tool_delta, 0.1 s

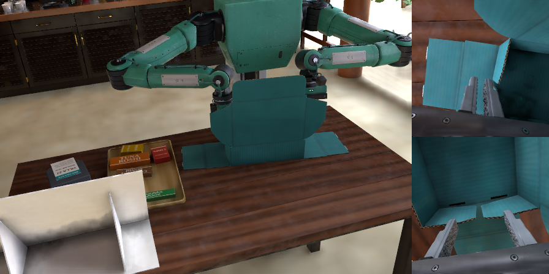R 22 661 1233, 1 100 -2, 8 -2 -100, 71. L 323 640 1251, 2 96 -29, -100 0 -5, 10. Base. Camera 749, -3 48 88, 100 7 0

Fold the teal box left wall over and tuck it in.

R500501508502500500501 L481452514500487504500 B500500500
